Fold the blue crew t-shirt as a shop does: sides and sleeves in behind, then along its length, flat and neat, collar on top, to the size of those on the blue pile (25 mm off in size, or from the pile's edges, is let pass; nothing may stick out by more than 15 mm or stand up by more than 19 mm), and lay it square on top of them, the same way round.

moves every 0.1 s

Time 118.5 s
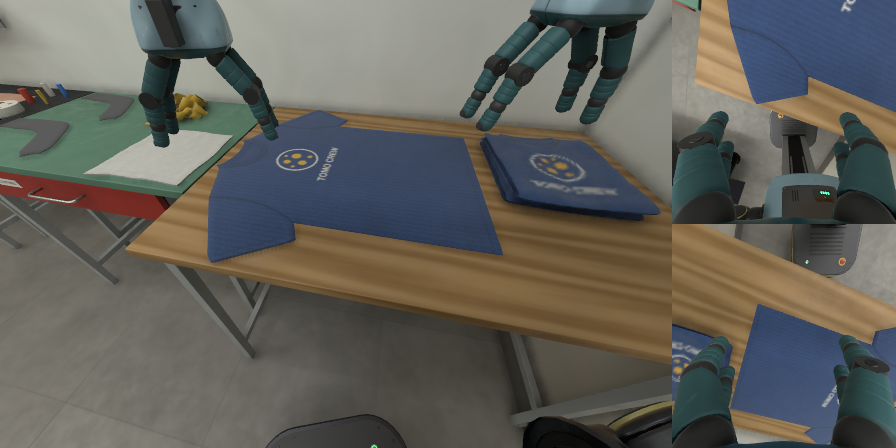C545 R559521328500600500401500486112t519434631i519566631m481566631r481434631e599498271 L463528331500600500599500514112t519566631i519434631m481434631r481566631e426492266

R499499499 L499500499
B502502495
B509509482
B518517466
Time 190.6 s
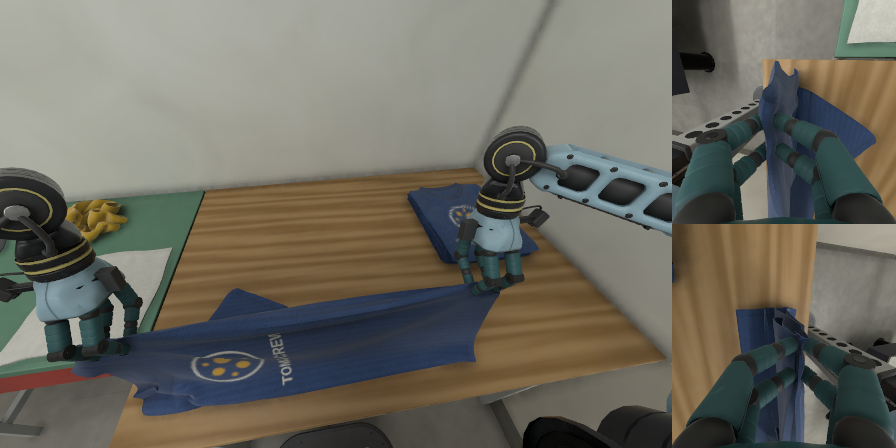C545 R564589313505595470516469406001t518506627i519524630m481523629r481506626e619541278 L418589287504595470484530594000t519495628i519479630m481481629r481498627e374541240

R498514517 L497514518499500500500
R498514517499500500500 L497514517
R498515516 L497514516499500500500
R498515515500500500500 L498514515
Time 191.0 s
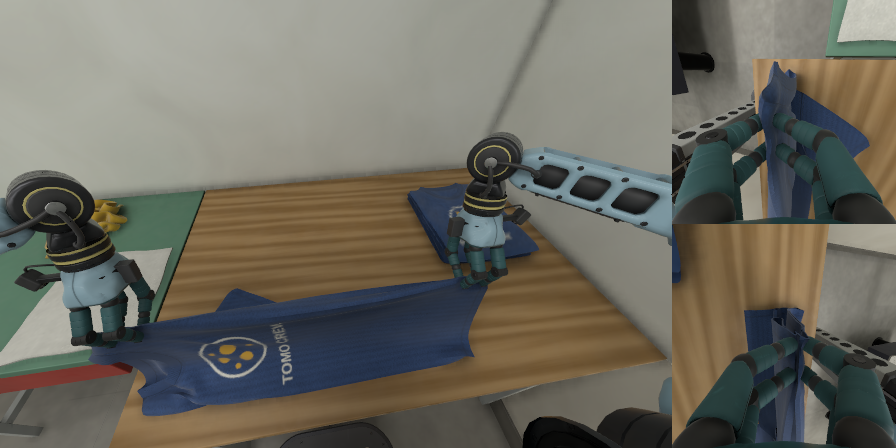C545 R564594318505595468516468407001t518506627i519524630m481523629r481506626e617541282 L418594293504595468484532593000t519495628i519479630m481481629r481498627e375541245

R498515515500500500500 L498515515
R498515515499500500500 L498515515500500500500
R498514515 L498515515
R498514514 L498514514
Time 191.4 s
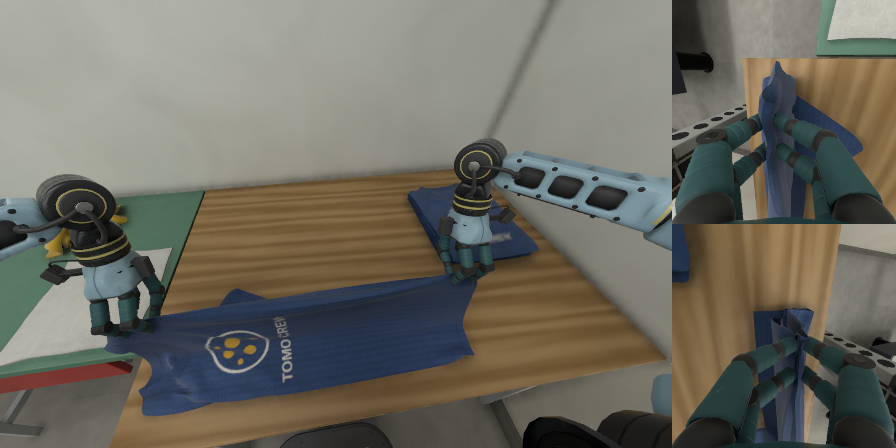C545 R563599323505594467516466407001t518506627i519524630m481523629r481506626e614541286 L417599298504594467484533593000t519495628i519479630m481481629r481498627e376541249

R498514514 L498514514500500500500
R498514513500500500500 L497514513499500500500
R498514513 L498514513
R498514512499500499500 L498514512
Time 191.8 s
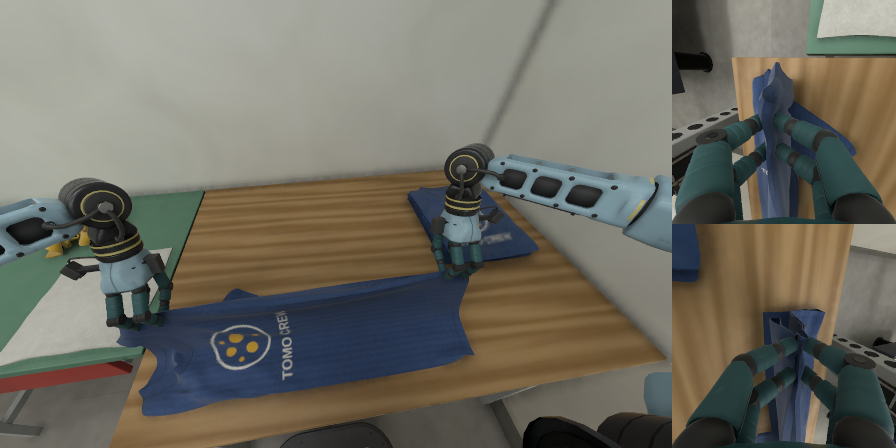C545 R562603328505594466516466407001t518506627i519524630m481523629r481506626e611542290 L416603303504594466484534593000t519495628i519479630m481481629r481498627e378541254

R499513511 L498513511500500500500
R499513511 L498512511
R499512510 L499512510
R499512509500500500500 L499511510500500500500
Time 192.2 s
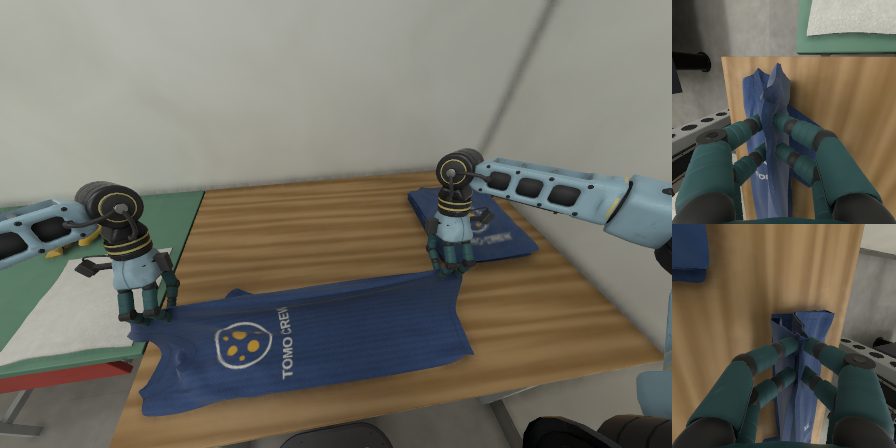C545 R562608331506594465516465408001t518506627i519524630m481523629r481506626e608543293 L416607306504594466484534593000t519495628i519479630m481481629r481498627e379542257

R499511509 L499511509499500500500
R499510508 L498510508
R499510508499500500500 L498510508
R499509507 L499509507
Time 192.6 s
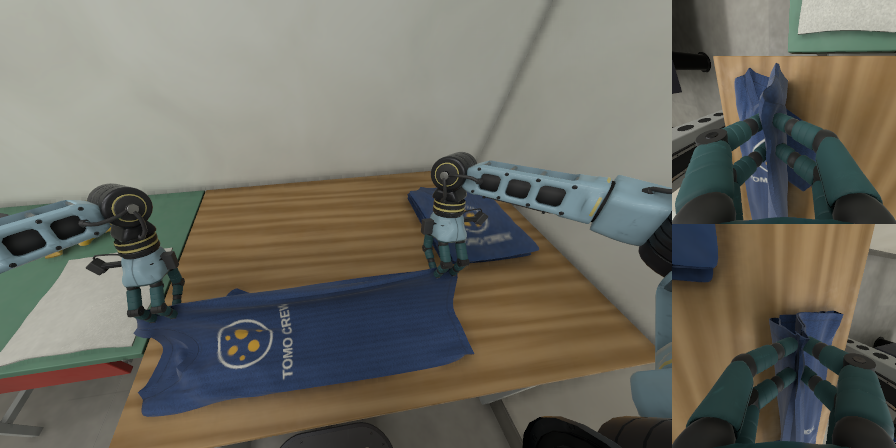C545 R561611334505593464515464408001t518506627i519524630m481523629r481506626e606544295 L415611309504593465484535592000t519495628i519479630m481481629r481498627e381543260

R499508506 L499509506500500500500
R499508505 L499508505
hold
hold
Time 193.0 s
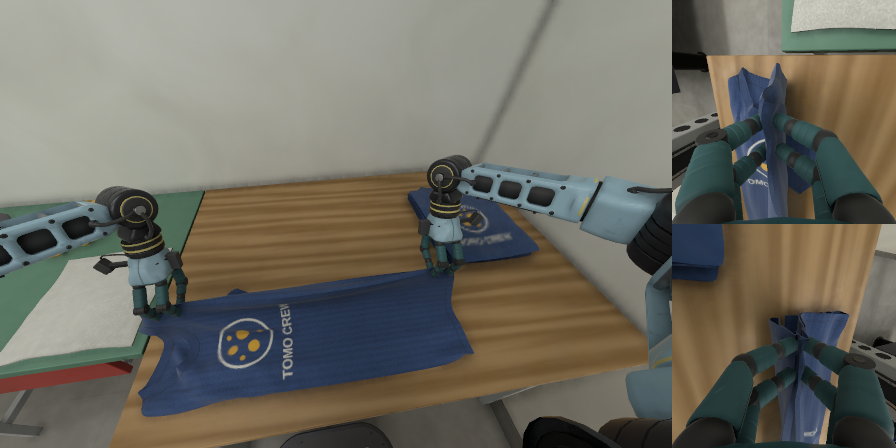C545 R561614336506593464515463408001t518506627i519524630m481523629r481506626e604545297 L415613311504593465484536592000t519495628i519479630m481481629r481498627e382544262

hold
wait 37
R500501502 L500501501
R500503504 L500503503499500499500
R499504506 L499504504
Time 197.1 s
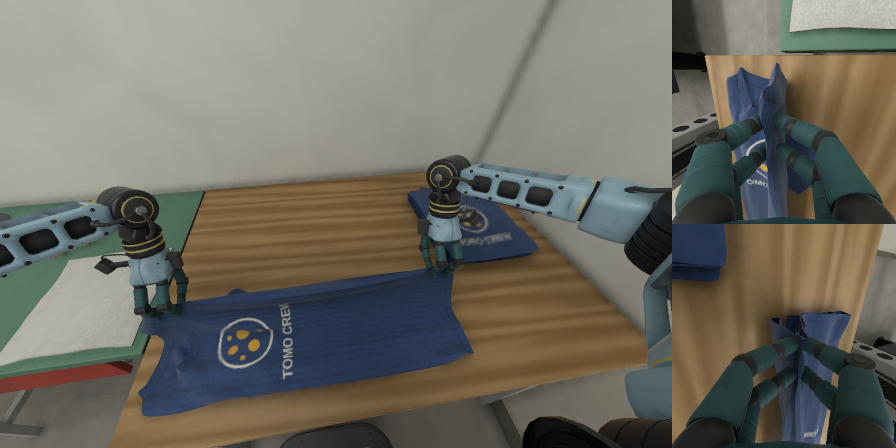C545 R561614337505593464515464408001t518506627i519524630m481523629r481506626e604545298 L415614311505593465484536592000t519495628i519479630m481481629r481498627e382544263

R499505507 L499505505
R499505508 L499505506e505498508
R499506508499499500500 L499506507
R499507509 L499507508500500500500
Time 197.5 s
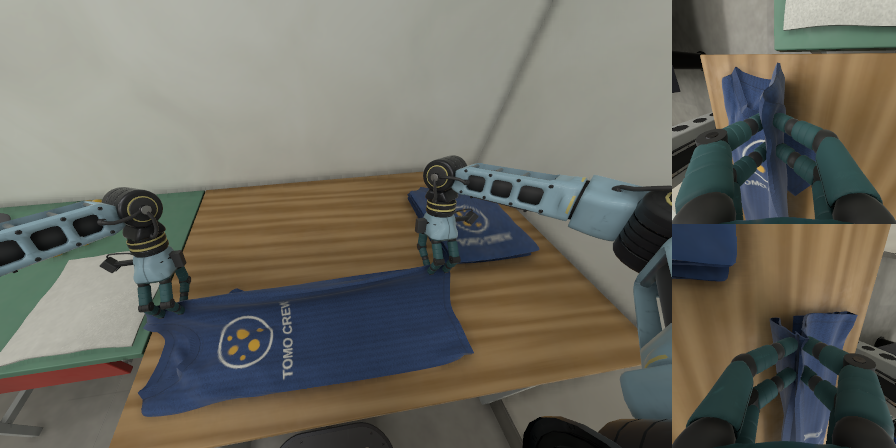C545 R560616339505593464516463408001t518506627i519524630m481523629r481506626e602546299 L415616314505593464484537592000t519495628i519479630m481481629r481498627e383544265

R499507510 L499508509499500500500
R498508511 L499508510
R498509512500500500500 L499509511
R498510513 L498509511499500500500
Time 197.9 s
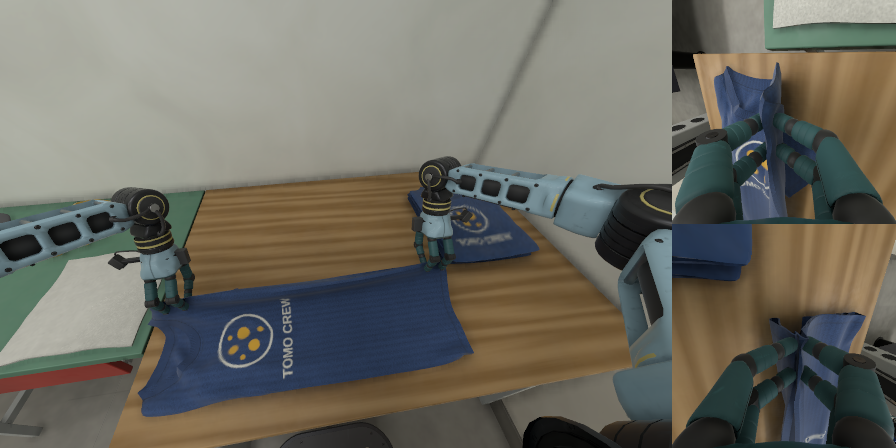C545 R560618343506593463516462409001t518506627i519524630m481523629r481506626e598547302 L414618317506593463484538591000t519495628i519479630m481481629r481498627e385545269

R498510514499500500500 L498511512
R498511515 L498511514
R498512515499500500500 L498512515499500500500
R498512516 L498512516
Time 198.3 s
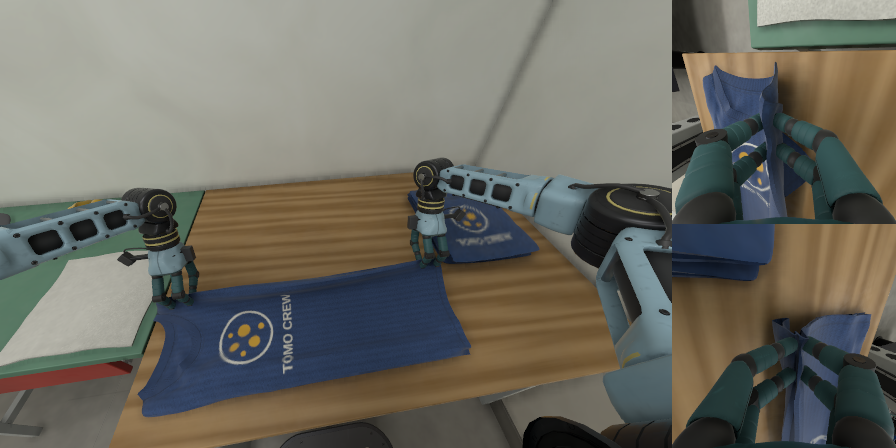C545 R559622348506592461516461409001t518506627i519524630m481523629r481506626e593550305 L414622322506592461484539591000t519495628i519479630m481481629r481498627e389547273

R498511516499500500500 L498512516
R497511516 L498511516499500500500
R497510515 L498510516
R498510514500500499500 L498509515
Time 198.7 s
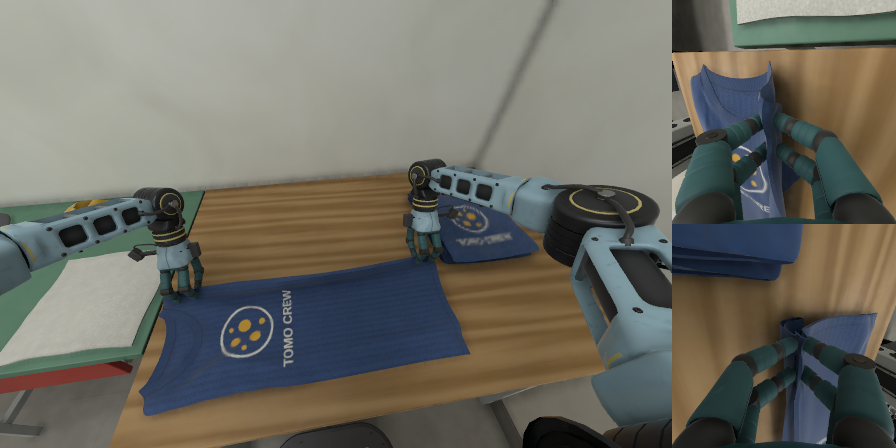C545 R558626353505592460516460410001t518506627i519524630m481523629r481506626e586553308 L413626327506591460484541590000t519495628i519479630m481481629r481498627e394550278

R498508514500500499500 L498508514500500500500
R498507513 L498507513
R498506512499500500500 L498506512500500500500
R498505511 L498505511
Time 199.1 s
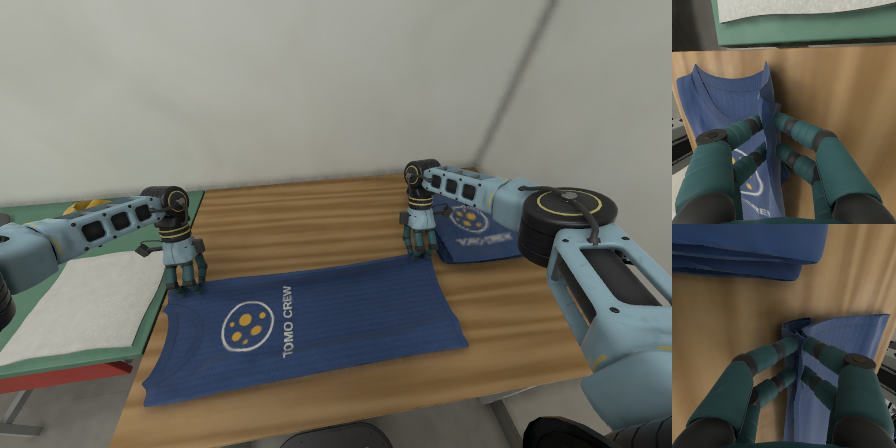C545 R558628358506591459516459410001t518506627i519524630m481523629r481506626e579556311 L412629332506591459485541590000t519495628i519479630m481481629r481498627e398552282

R499505510 L499505510499500500500
R499504509 L499504510
R499503508 L499503509
R499503507500500499500 L499503507
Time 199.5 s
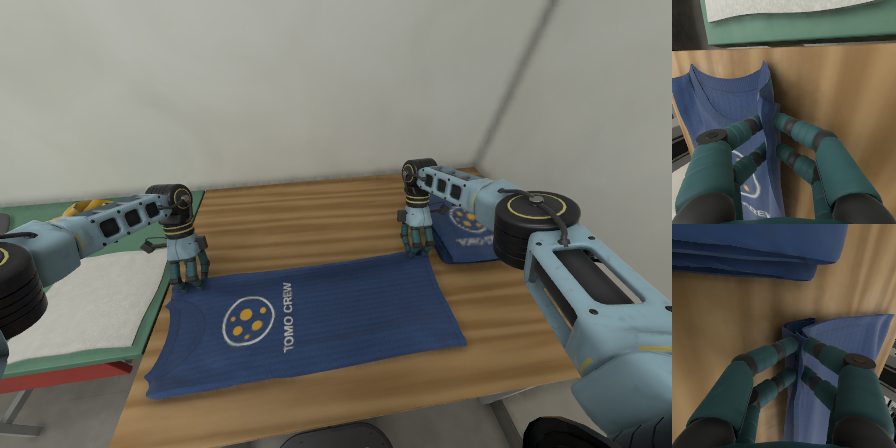C545 R557630362505591459516458411001t518506627i519524630m481523629r481506626e572558312 L412630335507591458485542589000t519495628i519479630m481481629r481498627e403555285

R499502506 L499502506
hold
hold
hold
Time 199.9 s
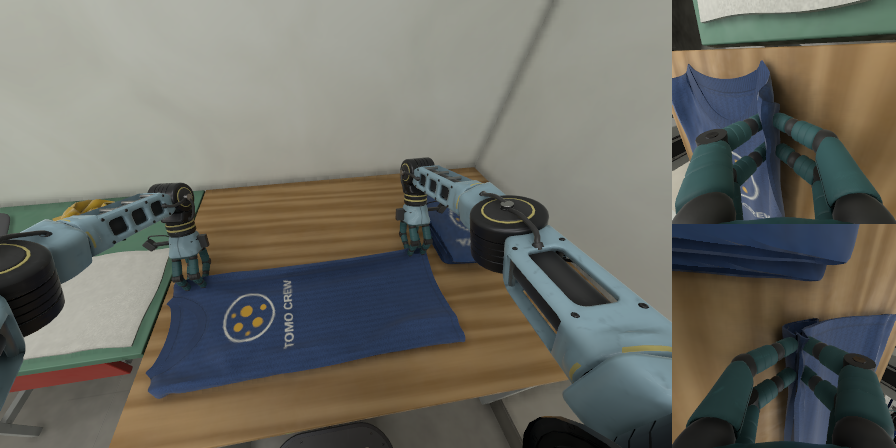C545 R557631364506591458515458411001t518506627i519524630m481523629r481506626e564561313 L411631337507591458485542589000t519495628i519479630m481481629r481498627e406556287

hold
hold
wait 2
R500499498 L500500500
R500499499501500501500 L500500501501500500500
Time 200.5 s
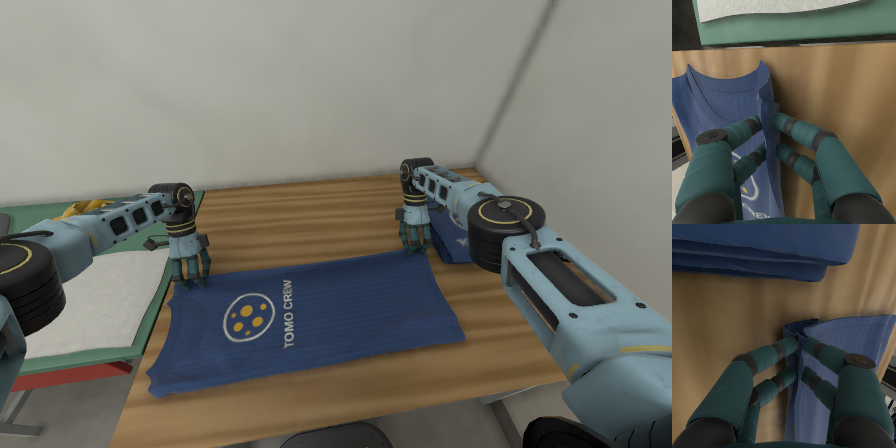C545 R557631364506591459515458411001t518506627i519524630m481523629r481506626e564561313 L411631337506591458485542589000t519495628i519479630m481481629r481498627e406556287

R500499501502500501500 L500500503502500500500
R500499502503500501500 L500500504503501501500
R500499502504500501500 L500500504504501501500
R500499502504500500500 L500499504504500501500
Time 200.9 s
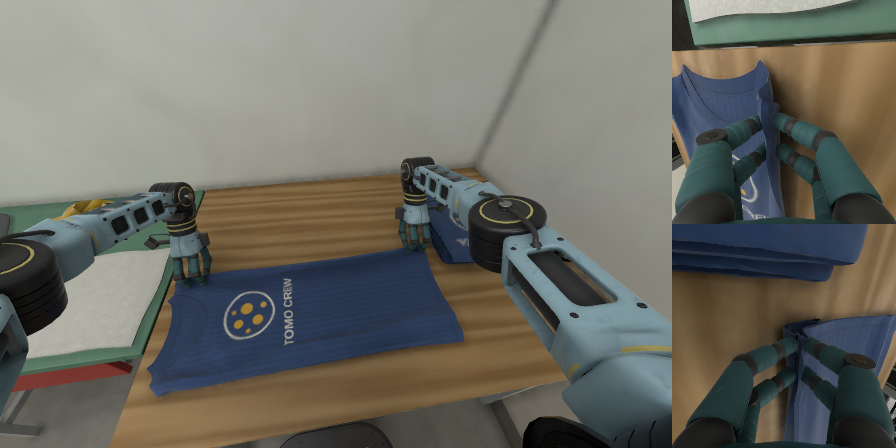C545 R557631366505592461516461409001t518506627i519524630m481523629r481506626e564561313 L411631339505592461485539591000t519495628i519479630m481481629r481498627e406556287

R500499501504500500500 L500499504504500500500
R500500501 L499499503503500500500
hold
R500499499501500501500
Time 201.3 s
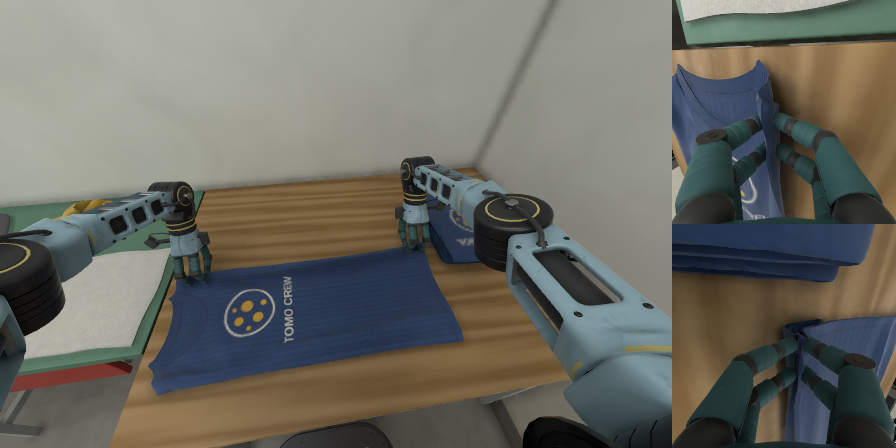C545 R557631367505593464516464408001t518506627i519524630m481523629r481506626e566560313 L411631340505593464485537592000t519495628i519479630m481481629r481498627e406556287

R500499498
hold
hold
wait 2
Rt500510493i500472489m500473489r500518487 Lt500488491i500528487m500526488r500482487
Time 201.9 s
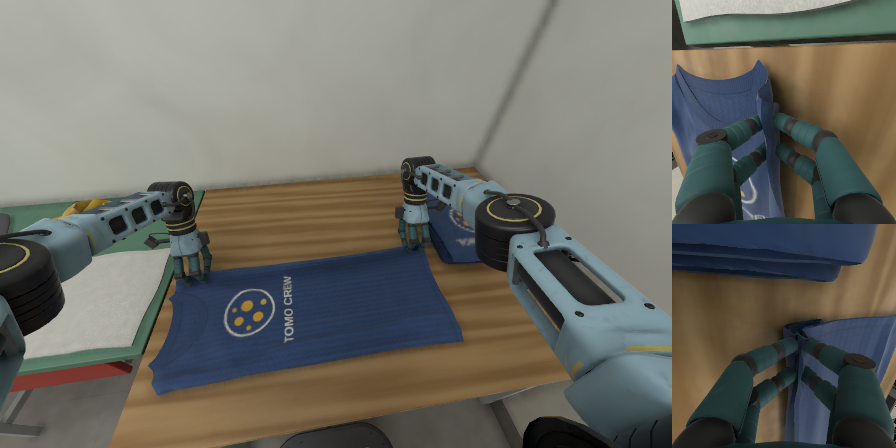C545 R557631367505593464516464408001t518506627i519524630m481523629r481506626e566560313 L411631340505593464485536592000t519495628i519479630m481481629r481498627e406555287

Rt500494499i500483495m500484495r500500497 Lt500504499i500516495m500514496r500499498
Rt500478503i500497500m500498500r500477504 Lt500519503i500501500m500499501r500520504
Rt500476503i500503501m500503501r500470504 Lt500528503i500494501m500493501r500527504
Rt500473502i500508502m500507502r500471503 Lt500527502i500491502m500490502r500527503
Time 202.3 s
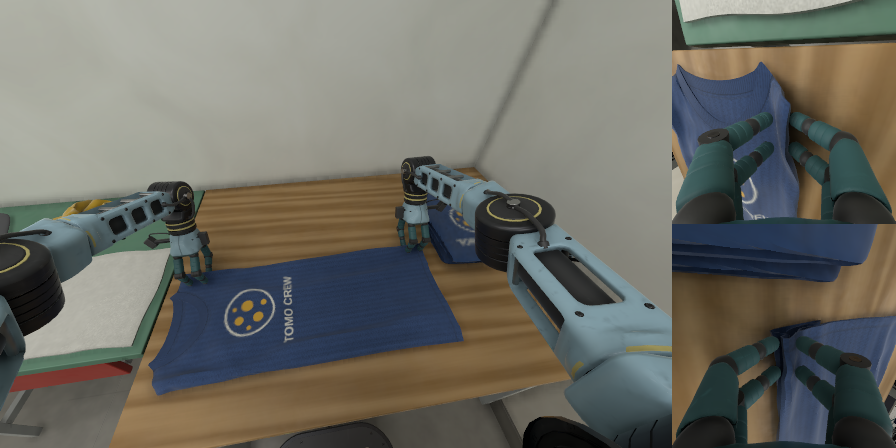C545 R557631367505593464516464408022t518484630i519522630m481522630r481484630e566560313 L411631340505593464485536592023t519518631i519479630m481479630r481517630e406555287

Rt500486501i500506502r500484501 Lt500514500m500493501r500514501
Rm500502501r500494501 Lt500504500i500497500r500505500
Rt500501500r500500501 Li500499500
Rt500501500r500501500 Lt500498500i500505499m500504499r500496499
Lt500495499i500510498m500510498r500490498
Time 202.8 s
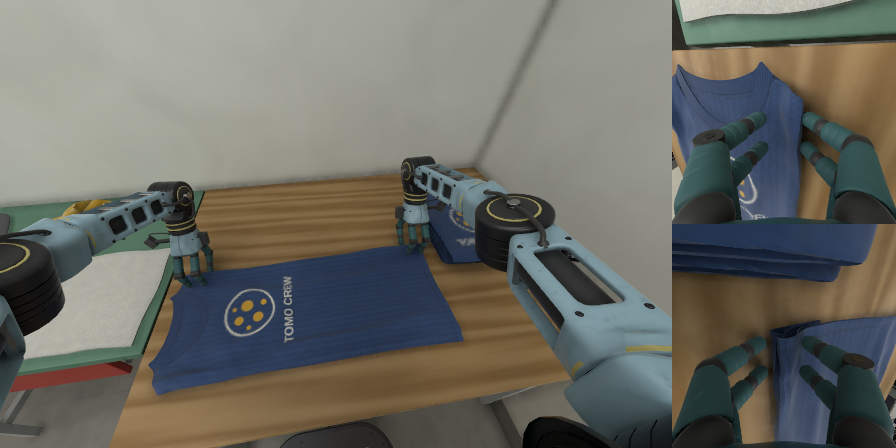C545 R557631367505593464516464408036t518474631i519526631m481525631r481474632e566560313 L411631340505593464485536592036t519526631i519474631m481474631r481526631e406555287

Lt500491498i500515496m500515496r500486496
Lt500494499i500510498m500510498r500490498
Li500504500m500504500r500496500
Li500500501m500499501r500500501
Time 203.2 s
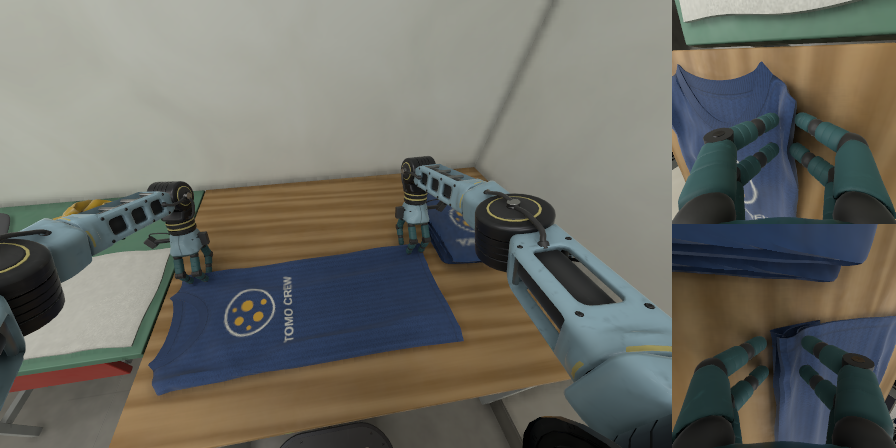C545 R557631367505593464516464408035t518474631i519526631m481525631r481474631e566560313 L411631340505593464485536592015t519519629i519487629m481486629r481515629e406555287

Lt500500501i500498502m500498502r500502502
Li500498501m500498501
R500499499501500500500 L500499500501500500500i500498501m500498501r500502501
R499499502502500500500 L500499503503500501500
R499499505504500500500 L500499506504500501500
R499498507506500501500 L499499509506500501500m500499501
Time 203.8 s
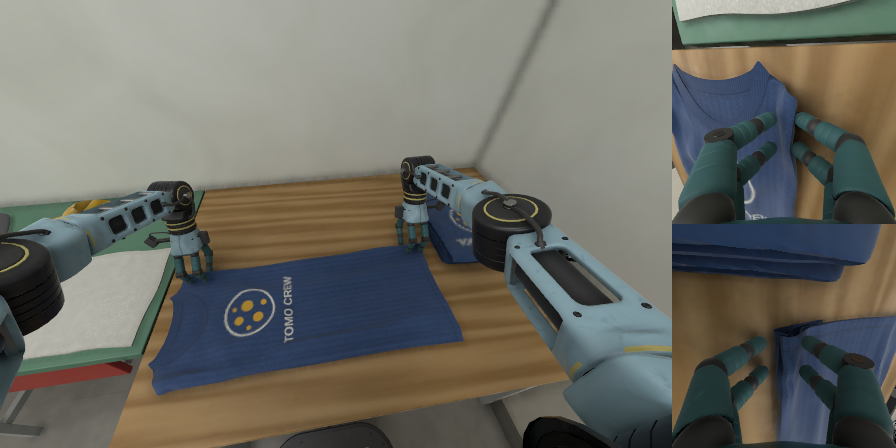C545 R556631368505594466516466408035t518474631i519526631m481525631r481474631e565560313 L411631342505594466485534593017t519519630i519485630m481484630r481516630e405555287

R499498508507500501500 L499498510507500501500i500499501r500501501
R499497509507500501500 L499498511508500501500t500501501
R498497510508500501500 L499497511508500501500t500505501i500492501m500492501r500507501
R498497511509500501500 L498497512508500501500t500507500i500491500m500491500r500508500
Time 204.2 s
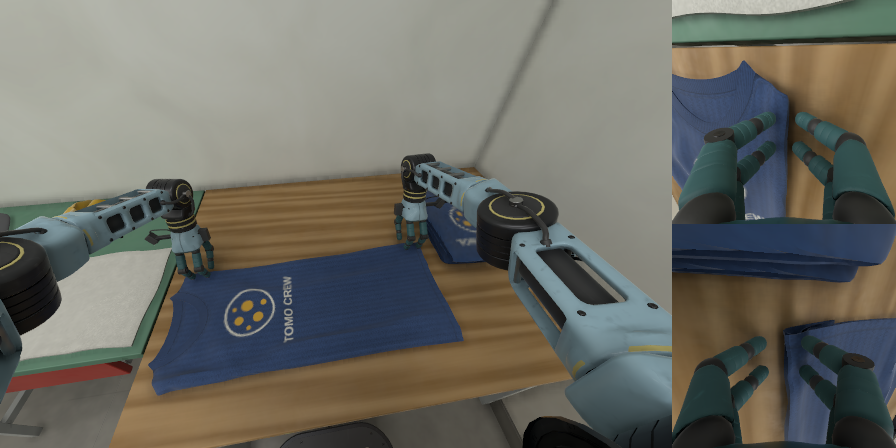C545 R556631372504596473516473405035t518474631i519526631m481525631r481474631e567559313 L410631346504596473484527595021t519520631i519483631m481482631r481519631e405555287

R499497510509500501500 L498497511509500502500t500505500i500492500
R499497509509500501500 L498496510510500502500m500496500
R499496507510500501500 L499496507510500502500
R500495505510500502500 L500495505510499501500
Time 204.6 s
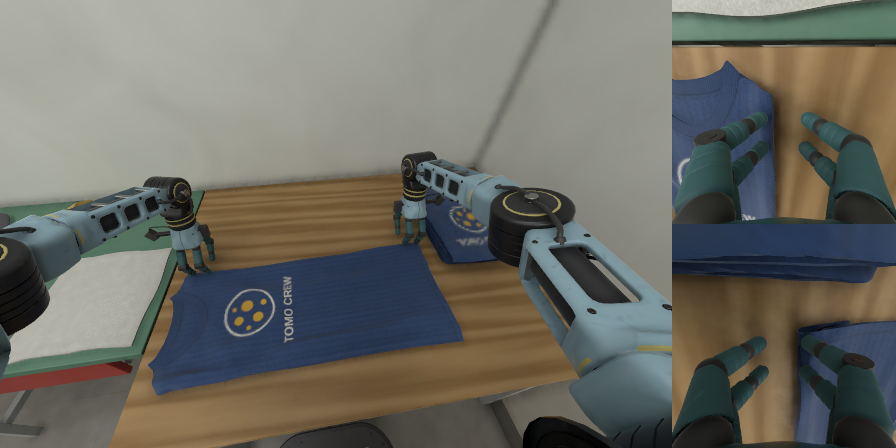C545 R555630376503598482517482403035t518474631i519526631m481525631r481474631e571557313 L410630349502598483484517597034t519525631i519475631m481475631r481525631e403553285

R500493503509500502500 L500494503509499501500
R500491500507501502500 L500491501507500501500
R500487499506501501500 L500488500506500501500
R500483499505500501500 L500483499505500500500
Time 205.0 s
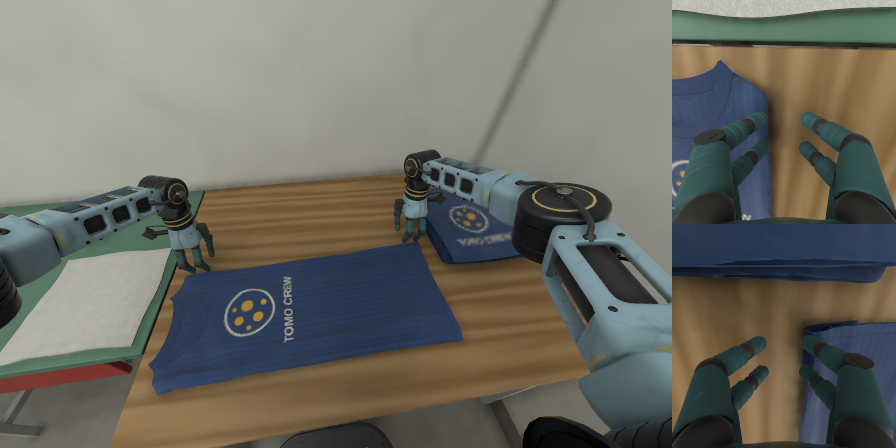C545 R555628377502600491516491402035t518474631i519526631m481525631r481474631e579553311 L409628351501600491483509598034t519525631i519475631m481475631r481525631e399550283

R500480499505500501500e512484497 L501480499505500500500
R500477499504500501500e509484498 L500477499504500500500
R500475498504500501500e509486498 L500475499504500501500
R500475498503500501500 L500475499503500501500
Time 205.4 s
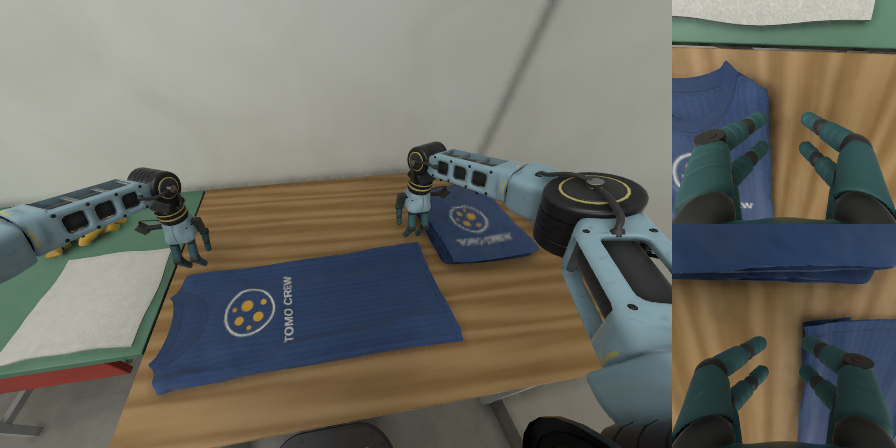C545 R555623377501600496516496401035t518474631i519526631m481525631r481474631e583548310 L409623351500600496483504598034t519525631i519475631m481475631r481525631e395547280

R500476498503500501500 L501476499503500500500
R500478499503500501500 L500478499503500500500
R500482499 L501483498
L500489498
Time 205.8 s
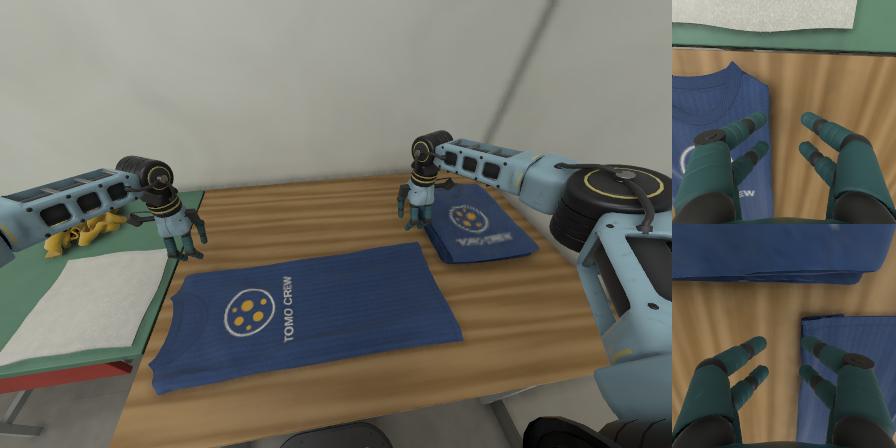C545 R555614377500600500516500401035t518474631i519526631m481525631r481474631e586545308 L409615351500600500483500599034t519525631i519475631m481475631r481525631e393544278

hold
hold
hold
R497500496500497500500t500494500i500506500m500506500r500494500 L508499495500497500500t500506500i500494500m500494500r500506500e502496502
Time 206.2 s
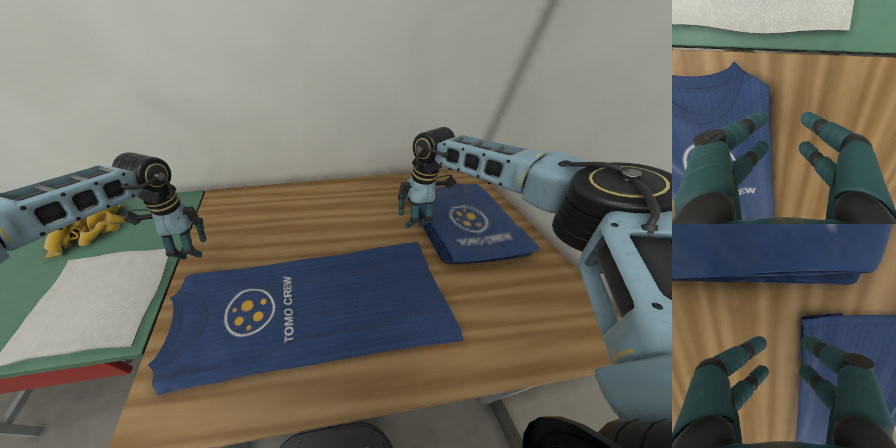C545 R555613377500600500517500401036t518474631i519526631m481525631r481474631e587544308 L410613351500600500483500599035t519525631i519475631m481475631r481525631e393543277

R494500493500494500500t500482500i500518500m500518500r500482500 L517500491500494500500t500518500i500482500m500482500r500518500
R491501491500492500500t500481500i500519500m500520500r500481500 L526500487500492500500t500519500i500481500m500481500r500519500
R490501490500490500500 L531501485500490500500
R488501489500489500500 L535501483500489500500
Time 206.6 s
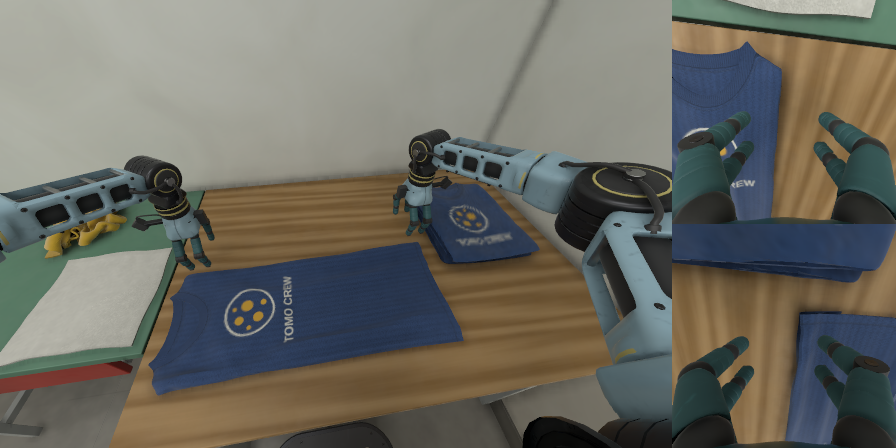C545 R552614375500600500525500403073t518455631i519544632m481544631r481456631e587544308 L417614348499600500474500597072t519545631i519456631m481457631r481543631e392541277

R486501489500488500500 L538501482500488500500r500503500
R485501488500487500500m500501500 L541501481500487500500m500498500
R484502487500486500500 L543501479500486499500i500499500
R484502486500485500500 L545502478500485499500
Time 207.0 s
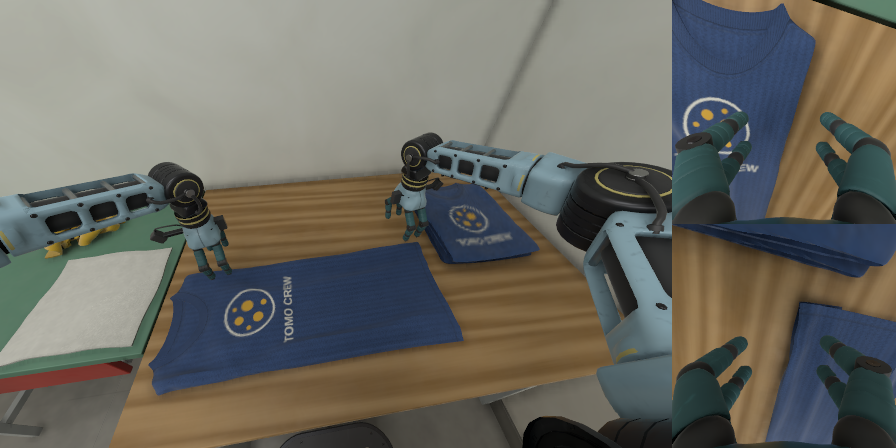C545 R547614372500600500539500408075t518454631i519545632m481546631r481455631e588544308 L430614342499600501461499592074t519545631i519455631m481455631r481545631e393540277

R483502485500484500500 L547502477500485499500
R482502485500484500500 L550502476500484499500
R481502485500483500500 L551502475499483499500
R480502484500483500500 L552502475499483500500e518495515
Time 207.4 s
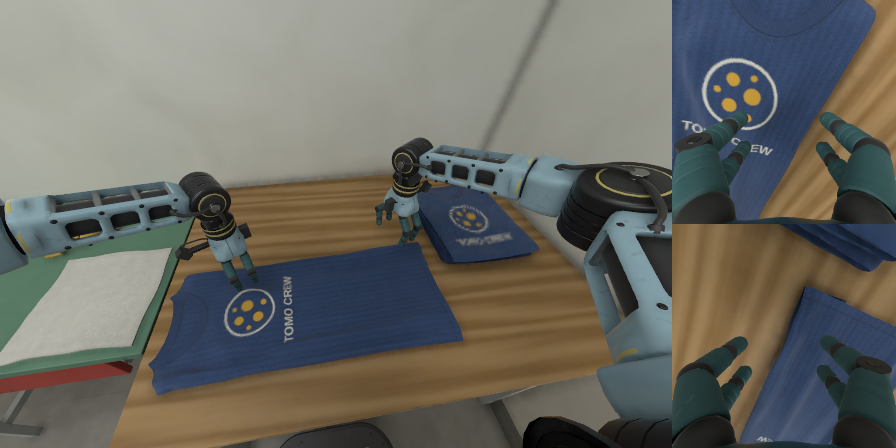C545 R541615367501600500555500417075t518454631i519546632m481546631r481455631e588544308 L446615335499600500445499583074t519545631i519455631m481454631r481545631e395539279

R480502484500482500500 L553502475499483500500e520494516
R480502484500483500500 L553502474500483500500e524495518
R480502484500482501500 L554503474500482499500e524497517
R480502484500482501500 L553503474500482499500
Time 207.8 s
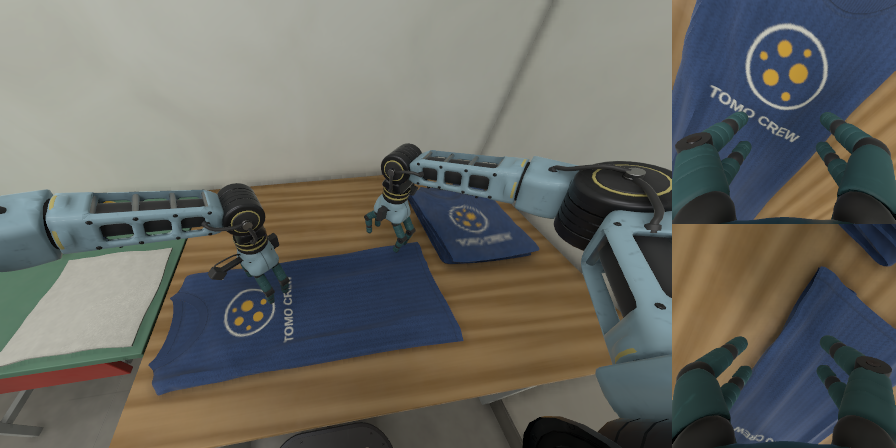C545 R535616363501600500570500429075t518454631i519546632m481546631r481455631e587544308 L463616327499600500430499571074t519545631i519455631m481454631r481545631e402537285

R480502484500483500500 L552503475500483499500
R481502484500483500500 L551502475500483499500
R481502484499484500500 L550502476500484499500
R482502485499484500500 L549502476500484499500
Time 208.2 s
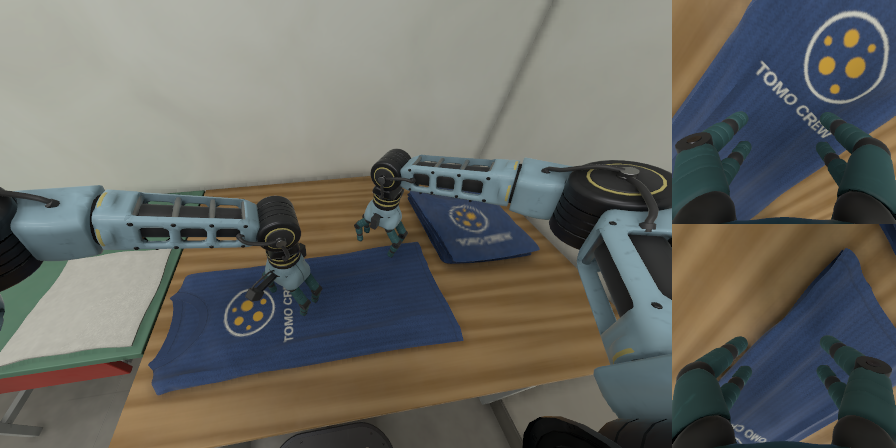C545 R529617358501600500582500443075t518454631i519546632m481546631r481455631e585544309 L479617319499600500418499557074t519545631i519455631m481454631r481545631e412537290

R482502486500485500500 L547502477500485499500
R483502487500486500500 L544502478500485499500
R484501487500486500500e492498503 L541501480500486499500
R485501488500487500500 L538501481500487499500
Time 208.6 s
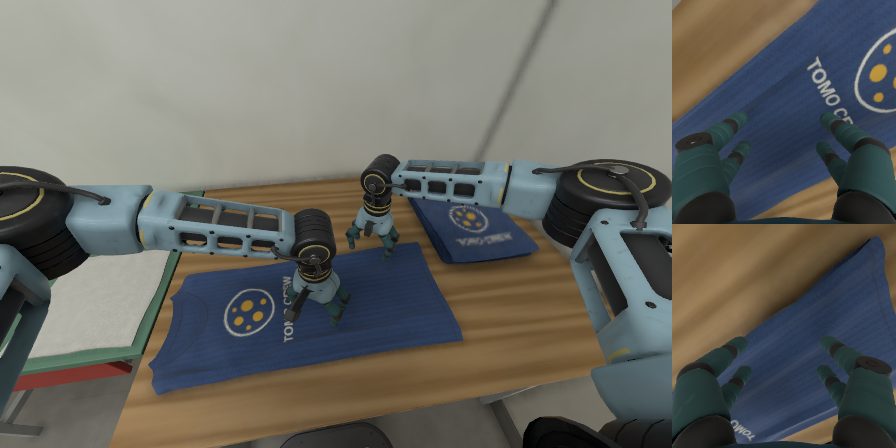C545 R524618354501600500590499457075t518454631i519546632m481546631r481455631e583544310 L493618313499600500410499543074t519545631i519455631m481454631r481545631e422537294

R487501489500488500500 L536501482500489499500
R488501489500489500500 L532502484500490500500
R489501491500491500500 L528501486500491500500
R492501493500494500500 L519501490
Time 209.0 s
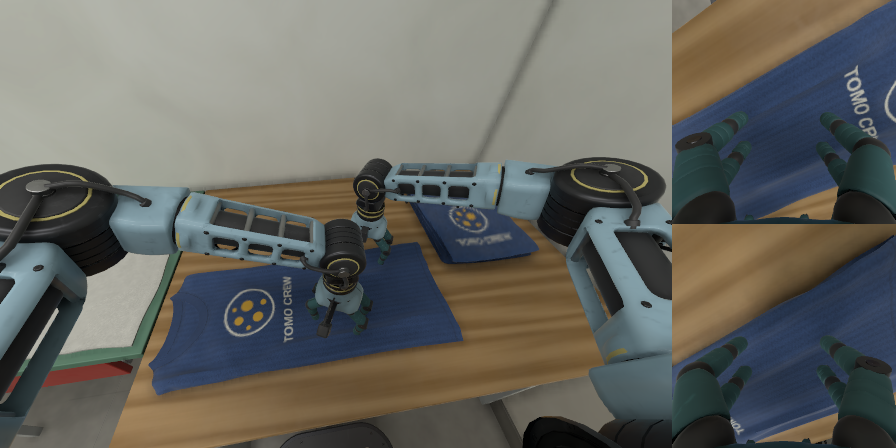C545 R520618351501600500595499468075t518454631i519546632m481546631r481455631e581544310 L503618308499600500405499532074t519545631i519455631m481454631r481545631e432538297

L511500494500496499500
hold
R499499499500499500500
hold
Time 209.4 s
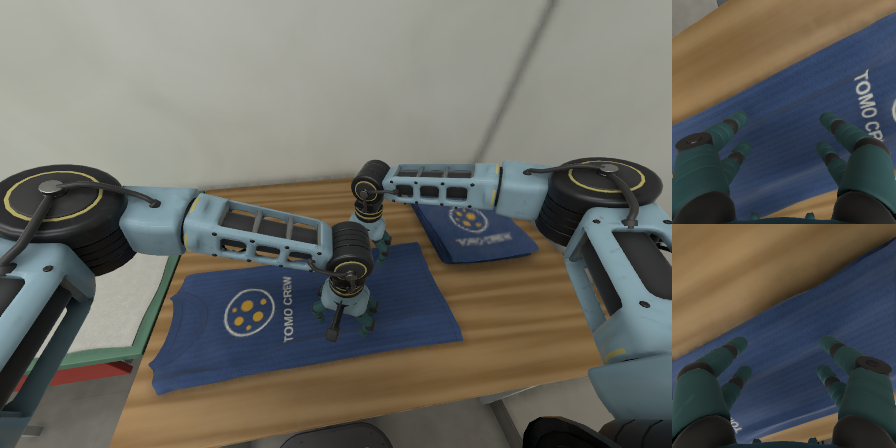C545 R519619351501600500595499470075t518454631i519546632m481546631r481455631e581544311 L505618307500600500405500530074t519545631i519455631m481454631r481545631e434538297

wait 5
L498500499
hold
hold
hold
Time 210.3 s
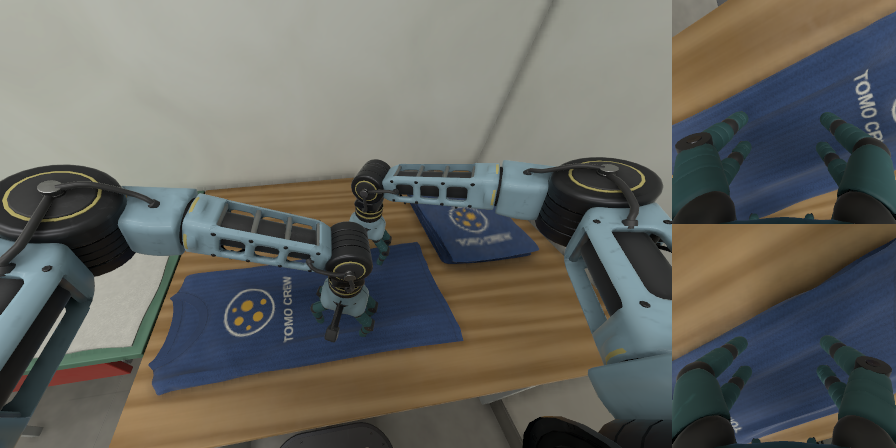C545 R519619351501600500595499470075t518454631i519546632m481546631r481455631e581544311 L505619307500600500405500530074t519545631i519455631m481454631r481545631e434538297

hold
B500499504
B499495514
B497490529
B496485544
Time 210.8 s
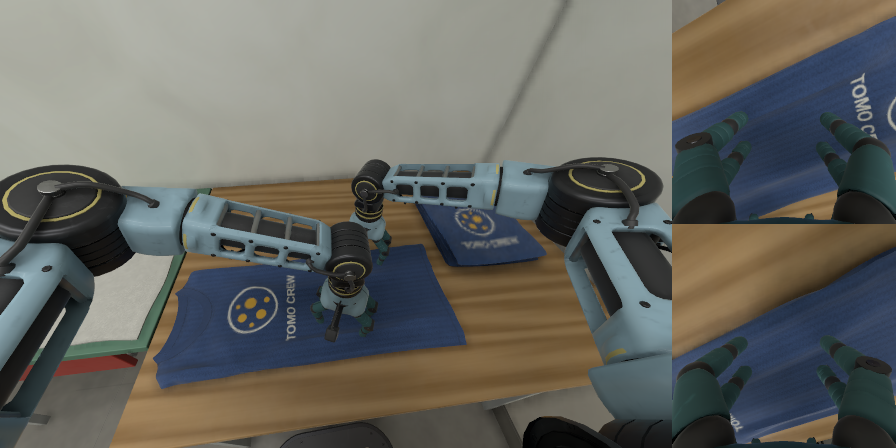C545 R519619351501600500595499470075t518454631i519546632m481546631r481455631e582544310 L505619307500600500405500530074t519545631i519455631m481454631r481545631e434538297

B495480556
B494477564
B494476569
B495475571
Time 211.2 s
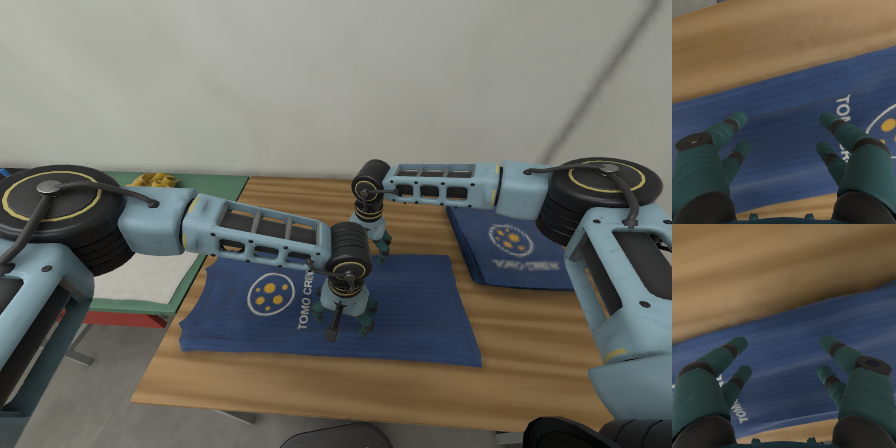C545 R519619351501600500595499470075t518454631i519546632m481546631r481455631e580544313 L505619307500600500405500530074t519545631i519455631m481454631r481545631e433538295

B495476569
B495478563
B495482553
R499499498 B496486541
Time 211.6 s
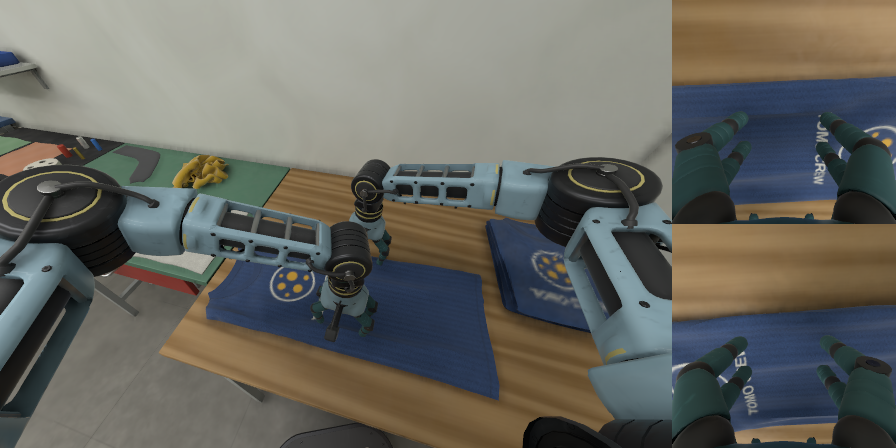C545 R519619351501600500595499470075t518454631i519546632m481546631r481455631e581544310 L505619307500600500405500530074t519545631i519455631m481454631r481545631e433538297

B497491527
B499496512
hold
hold
